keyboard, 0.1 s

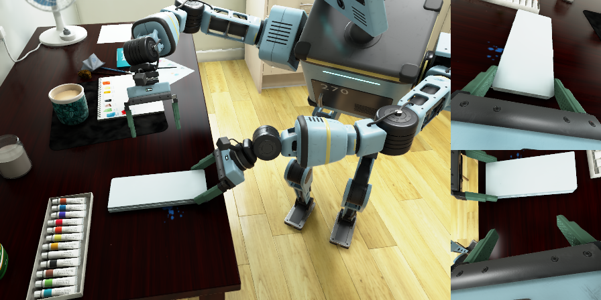R -191 603 803, 15 85 -51, -96 0 -29, 110. L -72 678 668, -82 56 -11, -14 0 99, 101. Camera 1452, 0 65 76, 100 0 0

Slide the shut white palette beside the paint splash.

L> f2 x6
